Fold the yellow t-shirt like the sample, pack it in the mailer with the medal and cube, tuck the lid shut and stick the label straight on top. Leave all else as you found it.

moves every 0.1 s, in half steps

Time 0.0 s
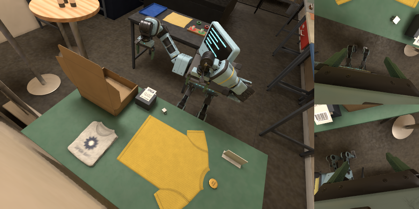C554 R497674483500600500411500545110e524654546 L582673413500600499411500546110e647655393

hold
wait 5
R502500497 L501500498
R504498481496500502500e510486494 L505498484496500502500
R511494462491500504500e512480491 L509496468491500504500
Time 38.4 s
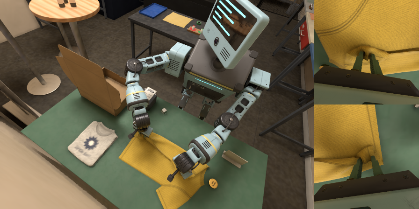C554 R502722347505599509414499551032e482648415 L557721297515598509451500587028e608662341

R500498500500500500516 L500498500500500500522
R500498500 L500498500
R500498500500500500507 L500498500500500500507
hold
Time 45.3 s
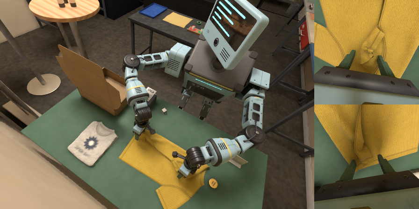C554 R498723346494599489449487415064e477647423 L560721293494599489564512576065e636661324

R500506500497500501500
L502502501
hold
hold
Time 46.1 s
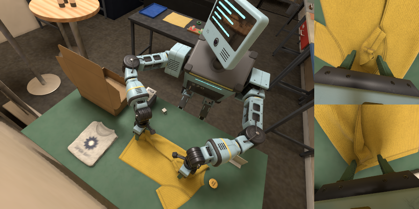C554 R498723346494599487449486415059e477648423 L560722293494599488563513577061e636662324

R497500494500500500492 L496500495500500500494
R497502494 L494500494
R497500494500502500494 L494500494500500500495
R497500494 L496500495
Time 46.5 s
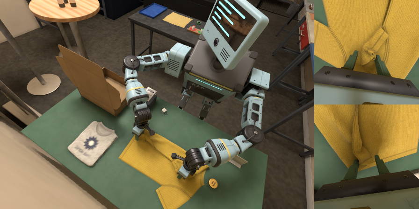C554 R497724345494599488448486415048e478648422 L559722292494599488563513577050e635662324

R495500493500500500495 L496500495500500500494
R494500494 L495500493
R496500495500500500495 L495500493500500500495
R497500494 L496500495
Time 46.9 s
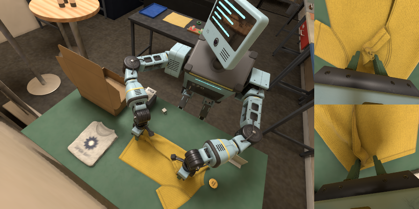C554 R496724343494599488448486415038e478648422 L558722290494599488563513577039e633662325

R497500494500500500494 L496500495500500500494
R497500494 L494502494
R495502493500500500492 L494502494500500500492
R495502493 L495500493500500500495
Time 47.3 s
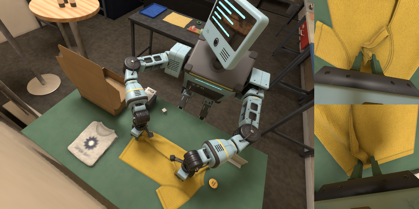C554 R495724342494599488448486415024e479649420 L557722289494599488563513577025e631663326

R497500494500500500497 L497500494497500501496
R497500494 L496500495
R497500494500500500493 L497500494500500500493
R497500494 L494500494
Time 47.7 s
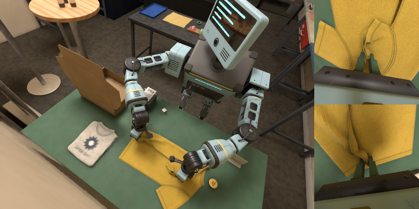C554 R495724340494599488449487415014e479649419 L556722288494599488563513577014e629663327

R495500493500500500496 L494500494500500500496
R495500493 L495500493
R497500494499500502497 L494500494500500500497
R497500494 L496502495
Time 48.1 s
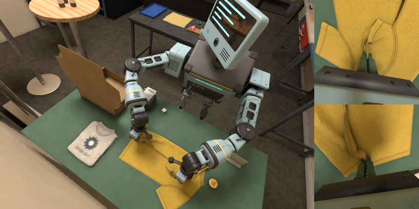C554 R494724339493599488449486415004e480649418 L554723287494599488563513577005e627663328

R497500494500500500495 L496500495500500500495
R497500494 L495500493
R497500494 L494500494
hold
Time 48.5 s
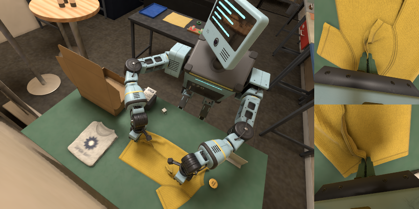C554 R493724338494599488449486415003e480649417 L553723286494599488563513577004e625663329

R498500499
hold
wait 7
R501494503503500499500 L504486505501500498500
R503488506505498499500 L507474511504498498500
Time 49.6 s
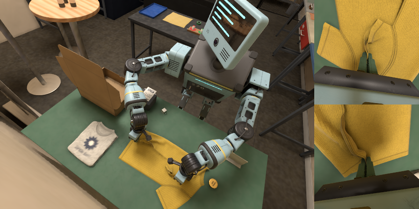C554 R493724338494599489448487415003e480649417 L554722286494599488563513577004e625662329

R505484507506498497500 L510466515506496497500
R507484509506500497500 L510464518506498497500
R507484509506500497500 L510462518506498497500
R506482510506500497500 L512462519508496498500
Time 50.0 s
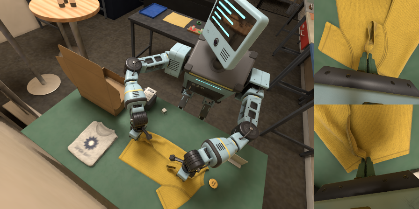C554 R494720340496600493449492414003e481647417 L556714289496600492561508579004e628659327

R506482510506500497500 L513460521508496498500
R507482511506500497500 L514460524507496495500e512474495
R508480514506500497500 L515458525507496495500e515472495
R507480516506500497500 L516460528506496497500
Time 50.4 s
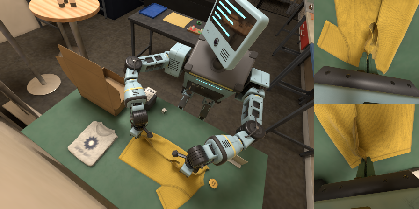C554 R496716342498600497449497414003e481645417 L559705295499600497559503581004e631653326

R509482517 L519460532505496499500
R510480518504500498500 L519460534504496498500
R513482521 L522462538504496498500
R514482524 L522464541503494499500
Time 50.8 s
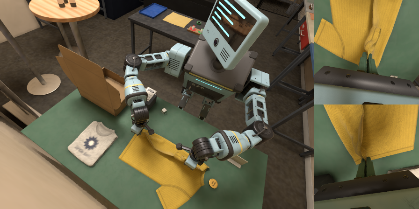C554 R498712346500600500449500414003e480643420 L564696302500600500557500582004e637650323

R513484526 L526468543500494500500
R514484527 L528472547500494500500e540480491
R515488530500500500500e488498525 L529476549499494502500e538482490
R515490530497500501500 L529480549497492501500
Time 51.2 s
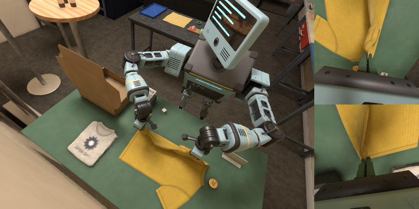C554 R501708352500600500449500414003e478641425 L570690312499600498553502585004e646646321

R515494530497500501500 L529486549496492502500
R516492528496500502500 L527490548495492504500
R516498528496500502500 L529500549494492503500
R514502527495500501500 L528504547494492503500
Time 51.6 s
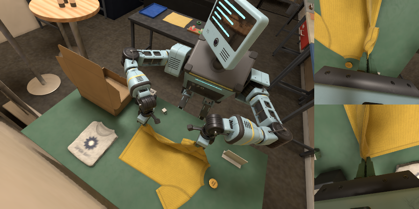C554 R504707358498600497449496414003e475640430 L576688323497600494547507588004e654646320

R514506527495500501500 L526508543494492503500
R513508526494500503500 L526514543493492505500
R512508523494500503500 L525520540493492505500e524500498
R512510523494500503500 L523522539493492505500
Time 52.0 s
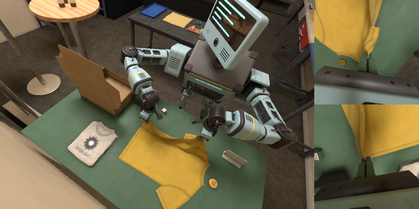C554 R507709364496600492449491415003e474640436 L582691332494599487542514590004e659646319

R512512523496500502500 L521522535493494505500
R511514520496500502500e494510515 L521526535493494505500
R509514519494500503500e494516515 L520526533493494505500
R509514519494500503500e494508518 L520526530493494505500
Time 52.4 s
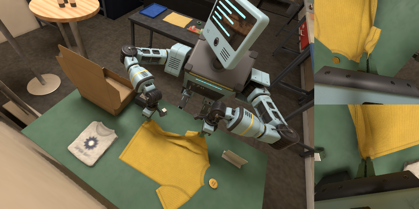C554 R510711369493599488449486415003e472642439 L586696340490598481536521591004e662647319

R510514518495500501500e496504514 L518524529495494504500
R510514518496500502500e496508511 L517524526495494504500
R508510514495500501500 L514520524494496503500
R508514514495500501500 L514526524494496503500
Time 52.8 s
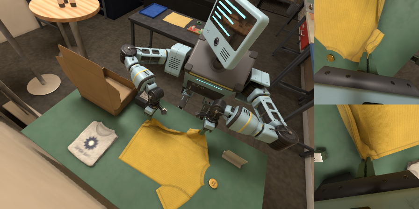C554 R512714372492598484449482416003e471643442 L590701345488596476532526591004e663650319

R508514514496500502500 L515524522495496504500
R508512514496500502500 L514522520495496504500
R508512514496500502500 L512520519495496504500
R505510512496500502500 L509518519496498502500
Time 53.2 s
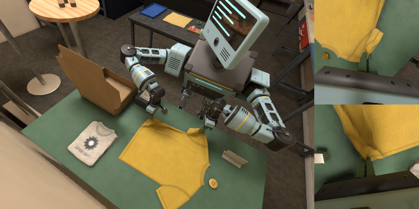C554 R513717375490598481450479416003e471644444 L593706349486595473529530591004e662653319

R506510510496500502500 L510518518496498502500
R506508510 L510516515496498502500
R503504506497500501500 L506508510
hold
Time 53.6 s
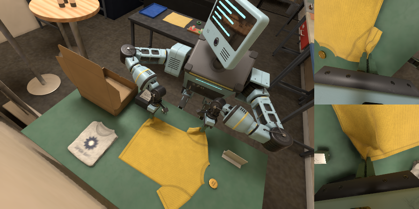C554 R514718377489597479450476417003e471645445 L595709353484594470527533590004e661655319

hold
hold
hold
R497502501 L505506499
R495506501502500501500 L509510496497498501500
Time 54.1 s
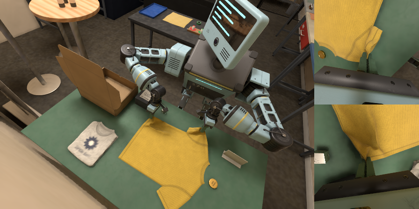C554 R514719378489597478450476417003e471645445 L595710353485594470527533590004e662655319

R495506504503498499500 L510512494
R495506504 L510512494500498500500
R494506503 L510510494
R494506503 L511510493503500499500
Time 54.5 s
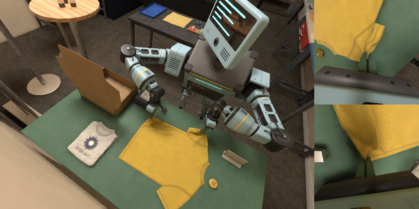C554 R513720378490597479451477416003e470646446 L597712352485594469526534591004e664657319

R494504503503500499500 L511508490
R494504503503498499500 L509506489503500499500
R493502500503498499500 L505502487504500498500
R494502499504500498500 L503496483505502496500
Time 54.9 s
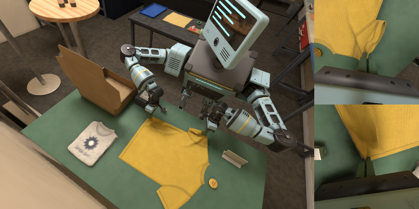C554 R511721379491598481451479415003e470646447 L599714349486595472527531591004e669658319

R495500497505500499500 L498490480505504496500
R494498494505500499500 L493484477506504497500
R495494493506500497500 L489478475507504495500
R496494491506500497500 L486476473509506493500
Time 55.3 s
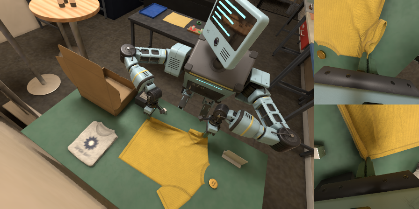C554 R510720378493599486451484414003e471646446 L598710344489597478531525592004e671655319

R494494490506500497500 L484474472509508493500
R494494490507500495500 L483474469509508493500e498480499
R495492488507500495500 L481474468510506494500e493482500
R495492488509500496500 L480476470510506494500e493484500
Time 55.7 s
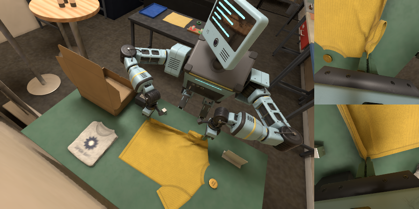C554 R509719375496600491450490414003e471645443 L594704337493599485537516591004e671652319

R494492490509500496500e504496486 L482478471510508494500
R494496490509500496500e504506486 L485482470509508493500e491494499
R496496491507500495500e503502488 L484484472509508493500e484492500
R494492490506500497500e503492488 L482480471507508495500e484490500
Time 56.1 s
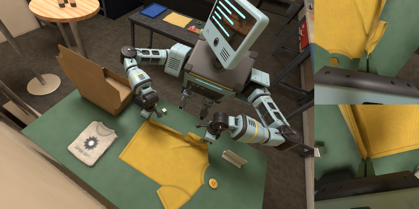C554 R508718373499600498450498413003e472644440 L590700331497600493544508590004e668649319

R493498491506500497500e503500488 L487490474507506495500e487500499
R494496490506500497500 L488488477506506497500e488496500
R495496493506500497500 L489488480506506497500e486492501
R497496494505500499500 L490490482506504497500
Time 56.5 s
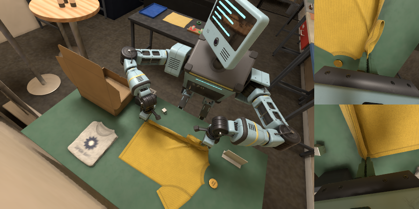C554 R507717371501600503450503413003e473644437 L587697326499600498548502588004e665648319

R498498496503500499500 L494496490
L498500496503502499500
L500498500
L500498500500500500500
